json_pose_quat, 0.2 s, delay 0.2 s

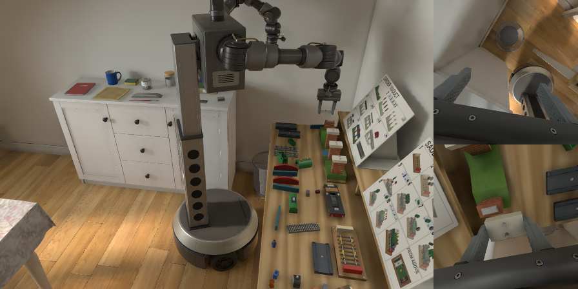R 604 -93 945, 0 0 -100, -93 38 0, 56. L 482 440 1059, 0 0 -100, 0 -100 0, 110. Base. Camera -239 -1440 1716, 15 83 -54, 98 -20 -3
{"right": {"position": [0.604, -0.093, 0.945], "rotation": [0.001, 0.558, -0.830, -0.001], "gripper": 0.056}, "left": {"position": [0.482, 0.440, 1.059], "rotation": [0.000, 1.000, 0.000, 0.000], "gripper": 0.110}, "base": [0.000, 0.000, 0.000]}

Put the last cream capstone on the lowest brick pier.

{"right": {"position": [0.614, -0.110, 0.935], "rotation": [0.001, 0.559, -0.829, -0.001], "gripper": 0.046}}
